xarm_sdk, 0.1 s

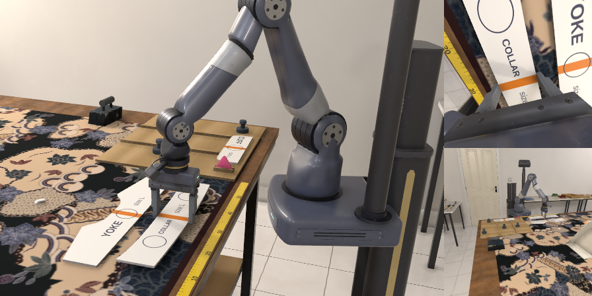R 426 163 26, 0 0 -100, 96 -28 0, 78. Base. Camera 381 1291 614, -5 -94 -35, -100 4 4
arm.set_servo_cartesian([426.1, 163.2, 26.2, -179.9, 0.2, 73.5])
arm.set_gripper_position(600)
base.move(0.0, 0.0, 0.0)

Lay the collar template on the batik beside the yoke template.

arm.set_servo_cartesian([426.7, 163.9, 15.5, -180.0, 0.0, 73.5])
arm.set_gripper_position(523)
base.move(0.0, 0.1, 0.0)
